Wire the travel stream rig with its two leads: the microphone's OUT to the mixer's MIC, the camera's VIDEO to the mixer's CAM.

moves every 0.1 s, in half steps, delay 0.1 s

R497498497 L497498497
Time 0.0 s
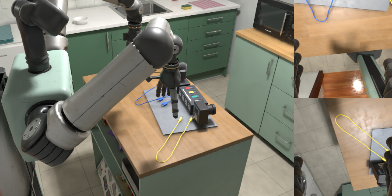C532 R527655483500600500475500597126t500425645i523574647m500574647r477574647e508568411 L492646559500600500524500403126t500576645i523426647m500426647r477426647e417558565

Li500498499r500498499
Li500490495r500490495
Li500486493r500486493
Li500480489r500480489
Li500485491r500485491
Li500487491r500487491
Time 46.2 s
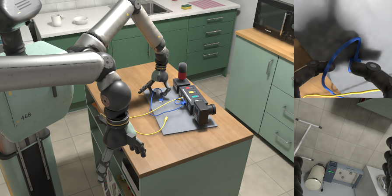C532 R486656404499600500565500576126t500425645i523574647m500574647r477574647e416569377 L522718594491598480598504479020t500520629i523398630m500481630r477399631e487586574

hold
hold
L498498499
L504500499500498498500
L510504498500496500500
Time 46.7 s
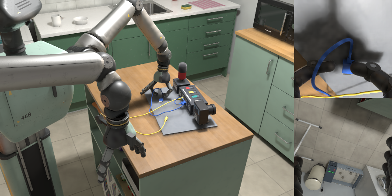C532 R486655404499600500565500576126t500425645i523574647m500574647r477574647e416569377 L523719594492598480598504479020t500520629i523398630m500481630r477399631e487587574

L506510499
L500514500
L498516500
L498512500
L496506501
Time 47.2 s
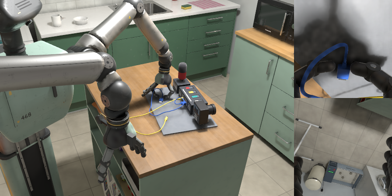C532 R486655404499600500565500576126t500425645i523574647m500574647r477574647e416569377 L525722594492598480598504481020t500520629i523398630m500481630r477399631e489591575

L496502499
hold
hold
L497500497t500497500m500503500
L497500495t500496500m500505500
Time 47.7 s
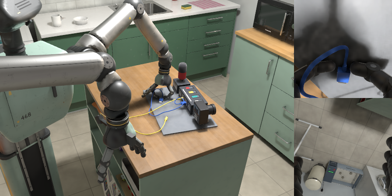C532 R486655404499600500565500576126t500425645i523574647m500574647r477574647e416569377 L525723594492598480598504481019t500519628i523398630m500482630r477399631e489591575

hold
Lt500497500m500505500
Lt500497500m500505500
Lm500505500
Lt500497500m500505500
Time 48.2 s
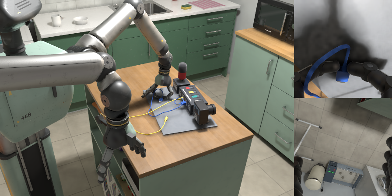C532 R486655404499600500565500576126t500425645i523574647m500574647r477574647e416569377 L525723593492598480598504481008t500515628i523398630m500489630r477399631e489591575

Lt500497500m500505500
Lt500496500m500505500
Lt500496501m500505500
Lt500498499m500504497r500499499
Lt500495497i500503503m500509494r500502502
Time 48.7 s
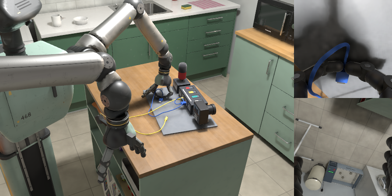C532 R486655404499600500565500576126t500425645i523574647m500574647r477574647e416569378 L525723593492598480598504481001t500512629i523398630m500493631r477399631e489591575

Lt500494496i500507506m500511493r500505504
Lt500496498i500507506m500507496r500506505
Lt500497499m500506497r500504503
L498498499i500503503m500507496
L498490499i500502501m500506497r500500499
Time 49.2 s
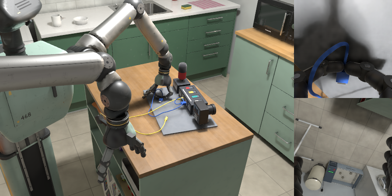C532 R486655404499600500565500576126t500425645i523574647m500574647r477574647e417569378 L525723593491598480598505481000t500511629i523402633m500494631r477406637e489591575

L498482499i500501501r500497497
L498472500r500495496
L498470500i500497497
hold
L498494499r500495496
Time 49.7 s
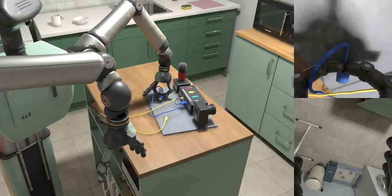C532 R486655404499600500565500576126t500425645i523574647m500574647r477574647e416569377 L525718593492598480598504481000t500512629i523405636m500494631r477406637e488587574

L498496500
hold
hold
hold
Le494506508
Le484512518
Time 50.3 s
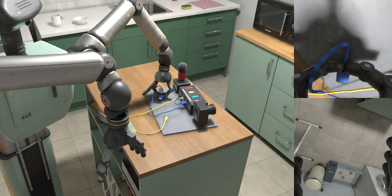C532 R486655404499600500565500576126t500425645i523574647m500574647r477574647e416569377 L525718593492598480598505481000t500512629i523407637m500494631r477404635e487587574

Le479514522
L496500501e479516522
Le479518522
Le479518522
Le479520522
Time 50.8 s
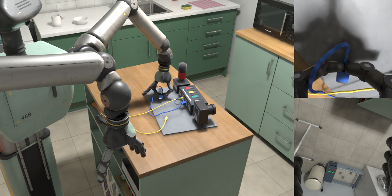C532 R486655404499600500565500576126t500425645i523574647m500574647r477574647e416568377 L525718593492598480598504481000t500512629i523407637m500494631r477404635e480590581

Le479524522
L496498499e482524519
L496500499e482528519
Le483526516
Le485528516
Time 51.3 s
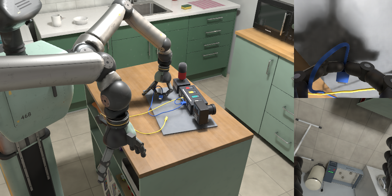C532 R486656404499600500565500576126t500425645i523574647m500574647r477574647e417569377 L525718593492598480598504481000t500512629i523407637m500494631r477404635e474596586

Le485530516
L498498499e483534516
L496498499e485532514
L484482492e474512513
L469458483
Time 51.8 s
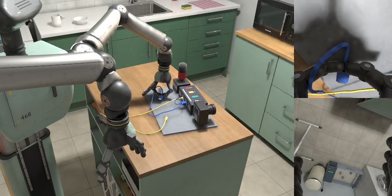C532 R486656404499600500565500576126t500425645i523574647m500574647r477574647e416568377 L524718593492598481598504480000t500512629i523407637m500494631r477404635e468603590

L452440471500498500500
L440432459
L436434448500486500500
L433444438498468500500
L437456427498452500500e404494503
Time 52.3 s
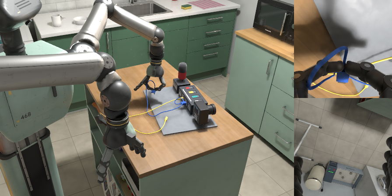C532 R486655404499600500565500576126t500425645i523574647m500574647r477574647e417568377 L511702583494598481599504488000t500512629i523407637m500494631r477404635e446593592

L441466420500442502500e408506502
L455474416500438502500e426514502
L469480415500438502500e448524505
L487488415499438502500t500496498m500507496r500498499e476538510
L504492417499438502500i500496497m500508495r500499499
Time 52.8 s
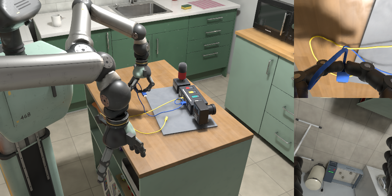C532 R486655404499600500565500576126t500425645i523574647m500574647r477574647e417569378 L499694561504598482590504543000t500512629i523407637m500494631r477404635e428598593

L520496421500438502500t500495497i500497497m500509495
L528500423500436502500t500494497m500510494r500502501
L541504430500436502500i500499499r500504503
L551510438500436502500t500493496m500511493r500505503
L561516448500436502500m500512493r500505504
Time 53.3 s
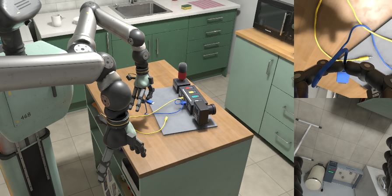C532 R486656404499600500565500576126t500425645i523574647m500574647r477574647e417569378 L505694542511598487556505583000t500511629i523408638m500494631r477405635e441601594

L570520458500434500500t500492496i500498498m500513492r500505503
L577526469500436500500
L583532478500438500500t500491495i500498499m500514491r500502501
L587536487500444500500t500491494m500515490r500503502
L586542497500450500500t500490494i500498498m500516489r500504502
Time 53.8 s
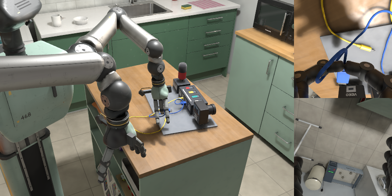C532 R486656404499600500565500576126t500425645i523574647m500574647r477574647e417568378 L529702531516599496494505600000t500511629i523409639m500494631r477412640e477609588

L582546509500466500500
L576548516500484500500t500489493i500502501m500517488r500503502
L558538517i500506504m500518487r500503502
L538526513
L516510506501500498500t500488492i500506504m500519486r500503501
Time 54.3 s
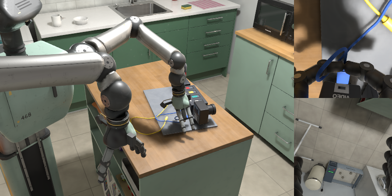C532 R486656404499600500565500576126t500425645i523574647m500574647r477574647e416568377 L549715534514599499472505596000t500511629i523411640m500494631r477417643e490615582

Lt500491495i500504502m500514491r500503501
L498498500t500494497m500510494r500503501
L498498500500500498500i500502501r500503501
Lt500494496i500503501
hold
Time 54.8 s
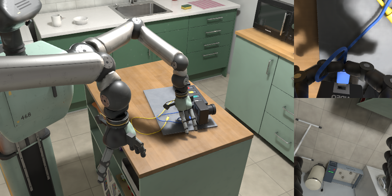C532 R486655404499600500565500576126t500425645i523574647m500574647r477574647e416568377 L551716534516599499472505596000t500511629i523417643m500494631r477421644e490616581

L500496502501502504500
L507496504501504512500i500503501
L509498504501504512500
L509498504
L505498503
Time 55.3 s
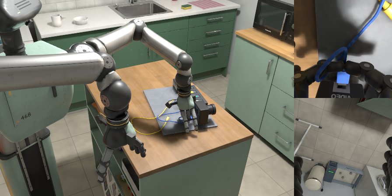C532 R486656404499600500565500576126t500425645i523574647m500574647r477574647e417568378 L553716535509600499474503597000t500511629i523422645m500494631r477422645e493618579

hold
hold
hold
hold
L506496501
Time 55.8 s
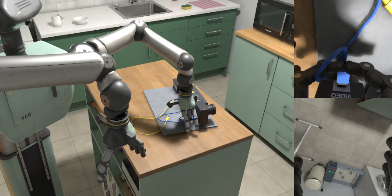C532 R486655404499600500565500576126t500425645i523574647m500574647r477574647e416568377 L553716535509600499474503597000t500511629i523422645m500494631r477422645e493618579

L513496503
L513500501
L511500501t500493496m500511493
L517500502t500492495m500513491
L521498503t500491494m500515490
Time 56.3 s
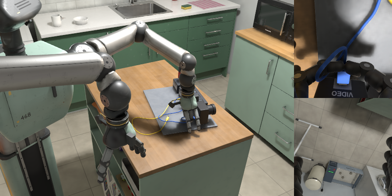C532 R486655404499600500565500576126t500425645i523574647m500574647r477574647e417568378 L556716536509600500474503597000t500511629i523422645m500494631r477422645e495619578

L521498503t500489493m500517488
Lt500488492m500519487
Lt500487491m500520485
hold
L510496500
L502496500
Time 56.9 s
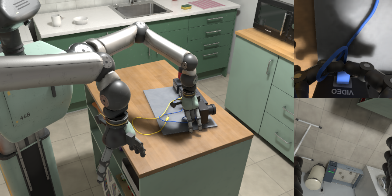C532 R486655404499600500565500576126t500425645i523574647m500574647r477574647e417569378 L557716536508600500474502597000t500511629i523422645m500495631r477422645e496619577

L493494498
L491496498
hold
Lt500488493i500501501m500518487
Lt500492495i500502501m500513492r500501501
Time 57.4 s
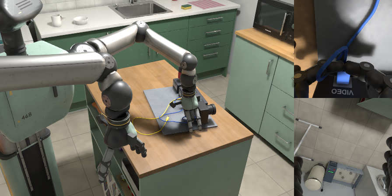C532 R486656404499600500565500576126t500425645i523574647m500574647r477574647e417568377 L557716536509600499474503597000t500511629i523422645m500495631r477422645e495618578

Li500501500
L496496499t500497497i500494497m500506494r500494497
L496496501t500507499i500483491m500492498r500486492
Lt500514501i500483490m500483499r500481489
L496496501t500515500i500484489m500481500
